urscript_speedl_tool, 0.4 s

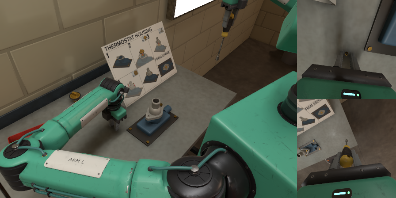R 375 376 930, 0 100 0, 83 0 56, 33. L -105 725 615, 0 100 1, 76 1 -65, 22. Base. Camera 738, 4 67 74, 100 -6 0

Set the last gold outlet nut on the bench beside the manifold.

speedl(in_tool([0.000, 0.000, 0.001, 0.00, 0.00, 0.00]), a=5) # right
rq_move(201) # right
speedl(in_tool([0.015, 0.008, -0.084, 0.00, 0.00, 0.00]), a=5) # left
rq_move(203) # left
set_base([0.000, 0.000, 0.000])
